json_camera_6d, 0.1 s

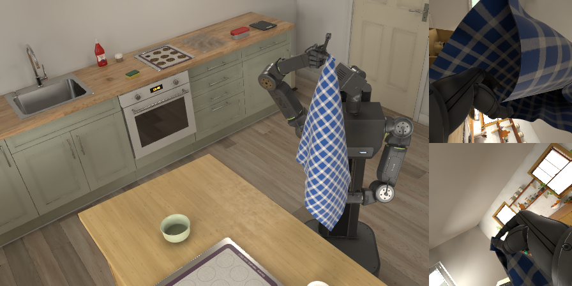R 386 -290 1414, 39 32 -86, -91 4 -40, 0, tips 13 33 103, 14 46 104, 5 38 53, -8 36 47, -18 35 43. L 445 212 1736, -59 -38 -71, -58 -41 70, 29, tips 13 -11 104, 13 -68 105, 5 -37 63, -8 -34 56, -18 -33 50. Camera 2217, -10 -82 -56
{"right": {"position": [0.386, -0.290, 1.414], "rotation": [0.098, -0.945, -0.311, -0.914, 0.038, -0.405], "gripper": 0.000, "thumb": [0.013, 0.033, 0.103], "index": [0.014, 0.046, 0.104], "middle": [0.005, 0.038, 0.053], "ring": [-0.008, 0.036, 0.047], "little": [-0.018, 0.035, 0.043]}, "left": {"position": [0.445, 0.212, 1.736], "rotation": [0.555, -0.831, -0.024, -0.584, -0.410, 0.701], "gripper": 0.029, "thumb": [0.013, -0.011, 0.104], "index": [0.013, -0.068, 0.105], "middle": [0.005, -0.037, 0.063], "ring": [-0.008, -0.034, 0.056], "little": [-0.018, -0.033, 0.050]}}

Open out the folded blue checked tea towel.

{"right": {"position": [0.386, -0.291, 1.415], "rotation": [0.099, -0.945, -0.311, -0.913, 0.038, -0.405], "gripper": 0.000, "thumb": [0.014, 0.042, 0.100], "index": [0.015, 0.038, 0.101], "middle": [0.005, 0.038, 0.053], "ring": [-0.008, 0.036, 0.047], "little": [-0.018, 0.035, 0.043]}, "left": {"position": [0.432, 0.203, 1.721], "rotation": [0.554, -0.832, -0.024, -0.584, -0.409, 0.701], "gripper": 0.029, "thumb": [0.013, -0.011, 0.104], "index": [0.013, -0.068, 0.105], "middle": [0.005, -0.037, 0.062], "ring": [-0.008, -0.034, 0.056], "little": [-0.018, -0.034, 0.050]}}
